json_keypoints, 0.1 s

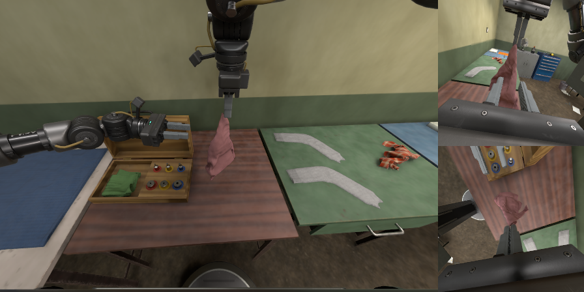R 500 -25 403, 0 0 -100, 100 -6 0, 1. L 501 108 332, 0 -100 -9, -100 0 0, 33. Base. Head 0 45. Camera 132 0 633, 71 0 -71, 0 -100 0
{"right": {"points": [500.1, -25.9, 522.6, 489.5, -24.7, 402.6, 510.9, -26.1, 402.7]}, "left": {"points": [500.8, 227.9, 342.7, 474.3, 108.4, 331.7, 527.3, 108.4, 331.9]}, "base": [0.0, 0.0, 0.000], "head": [0.000, 0.784]}

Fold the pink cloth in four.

{"right": {"points": [499.5, -25.6, 523.1, 489.7, -27.2, 403.1, 509.2, -22.9, 403.1]}, "left": {"points": [507.0, 224.1, 318.2, 481.3, 104.2, 307.1, 535.9, 104.9, 307.3]}, "base": [0.1, 0.0, 0.000], "head": [0.002, 0.785]}
